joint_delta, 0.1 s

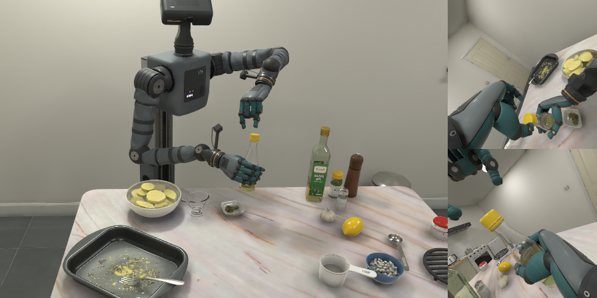R joints -4 13 -15 116 -33 -26 109, 515 -114 171, 77 59 -25, 64 -71 30, 13, tips 15 31 122, 21 62 124, 5 56 122, -12 61 119, -28 74 109. L joints 105 23 -90 92 113 -42 -29, 454 -107 317, 25 -25 -94, 1 97 -26, 35, tips 15 -12 124, 15 -81 125, 6 -43 74, -10 -40 66, -22 -39 59. Torso joints 841. Camera 1194 -1230 889, -54 72 -45, 78 62 6

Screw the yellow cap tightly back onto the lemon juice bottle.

R581475446465514404532487t504523493i500488497m500500500r500498500l499498500 L510503508500508488503506t500504500i500496500m500500500r500500500l500500500
